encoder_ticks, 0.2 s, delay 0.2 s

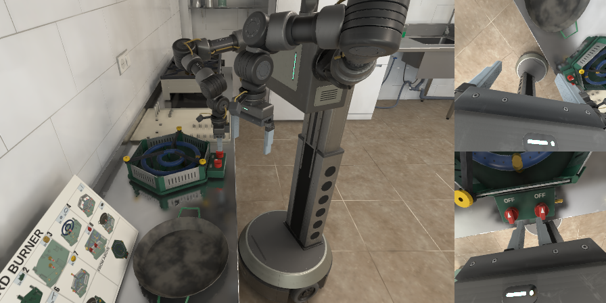R joints 85 8 -112 116 -71 -14 37, 374 -75 124, -1 1 -100, -35 -94 0, 24. L joints 132 48 -120 128 -75 23 -172, 418 323 384, 0 0 -100, 38 -93 0, 110. Torso joints 869. Base. Camera 718 933 790, -29 -78 -54, -93 36 -1
3016,2139,772,3372,1241,1888,2474,24,3555,2589,681,3505,1191,2315,92,110,869,0,0,2048

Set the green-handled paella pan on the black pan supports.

3015,2135,773,3370,1240,1888,2476,24,3557,2594,681,3508,1190,2314,91,110,869,0,0,2166
